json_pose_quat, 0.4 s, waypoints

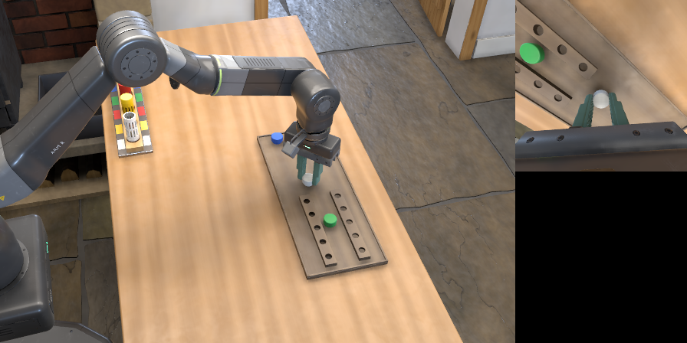R 751 18 37, 0 0 -100, -69 73 0, 24. Base. Camera 359 -895 1040, 20 68 -71, 96 -28 0
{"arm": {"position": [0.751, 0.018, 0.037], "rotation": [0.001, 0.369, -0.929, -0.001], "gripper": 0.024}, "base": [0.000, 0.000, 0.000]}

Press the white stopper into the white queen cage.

{"arm": {"position": [0.644, 0.093, 0.088], "gripper": 0.001}}
